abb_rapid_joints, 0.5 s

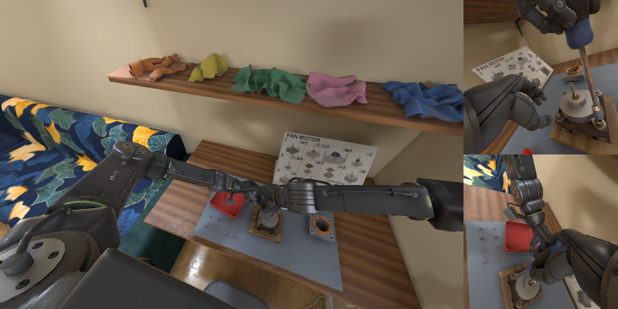R joints 91 30 -113 124 46 -52 73, 400 9 248, -11 2 -99, 76 64 -7, 19, tips 12 22 104, 21 52 105, 5 56 105, -8 36 46, -18 35 43. L joints 68 40 -113 92 45 5 43, 479 36 138, -3 -45 -89, -64 70 -33, 26, tips 12 -20 104, 20 -59 106, 5 -58 105, -8 -34 55, -18 -33 50. Torso joints 840. Base. Camera 131 26 752, 66 23 -71, 33 -94 0
T_ROB_R: MoveAbsJ [90.7,30.1,-113.3,123.7,45.8,-51.7,72.9], vmax, fine, tool0;
T_ROB_R: g_MoveTo 19.4;
T_ROB_R: Set_thumb [12.1,22.2,104.2];
T_ROB_R: Set_index [20.5,52.0,104.9];
T_ROB_R: Set_middle [4.8,56.3,104.7];
T_ROB_R: Set_ring [-8.5,36.0,46.5];
T_ROB_R: Set_little [-18.2,35.1,42.8];
T_ROB_L: MoveAbsJ [68.4,39.6,-113.4,92.3,44.7,4.6,43.3], vmax, fine, tool0;
T_ROB_L: g_MoveTo 25.8;
T_ROB_L: Set_thumb [12.2,-20.2,104.2];
T_ROB_L: Set_index [19.9,-58.7,105.6];
T_ROB_L: Set_middle [5.3,-58.4,105.1];
T_ROB_L: Set_ring [-8.5,-33.8,55.4];
T_ROB_L: Set_little [-18.1,-33.1,50.3];
Set_torso [840.0];
Set_base [0.0,0.0,0.0];

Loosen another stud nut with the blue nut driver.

T_ROB_R: MoveAbsJ [86.5,25.7,-109.6,125.8,38.9,-72.4,99.9], vmax, fine, tool0;
T_ROB_R: g_MoveTo 4.6;
T_ROB_R: Set_thumb [12.0,31.1,102.1];
T_ROB_R: Set_index [19.7,50.7,104.8];
T_ROB_R: Set_middle [5.3,49.8,102.7];
T_ROB_R: Set_ring [-8.9,35.4,47.0];
T_ROB_R: Set_little [-17.9,35.1,42.8];
T_ROB_L: MoveAbsJ [68.3,39.6,-113.4,92.3,44.7,4.6,43.3], vmax, fine, tool0;
T_ROB_L: g_MoveTo 25.9;
T_ROB_L: Set_thumb [12.3,-20.1,104.2];
T_ROB_L: Set_index [20.0,-58.9,104.8];
T_ROB_L: Set_middle [5.3,-58.6,104.9];
T_ROB_L: Set_ring [-8.5,-33.8,55.5];
T_ROB_L: Set_little [-17.7,-32.8,49.5];
